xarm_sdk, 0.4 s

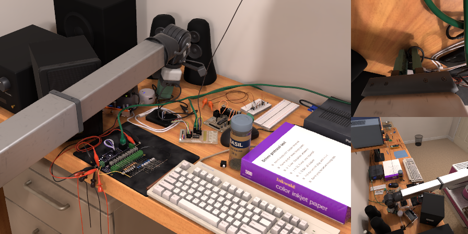R 70 -1184 769, 15 12 -98, -79 61 -5, 15. Camera -924 -2 1661, 53 -66 -53, -78 -63 1
arm.set_servo_cartesian([70.1, -1184.0, 769.4, -177.2, 10.6, -127.0])
arm.set_gripper_position(132)

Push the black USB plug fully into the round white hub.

arm.set_servo_cartesian([70.2, -1186.8, 769.3, -177.2, 10.6, -127.4])
arm.set_gripper_position(0)
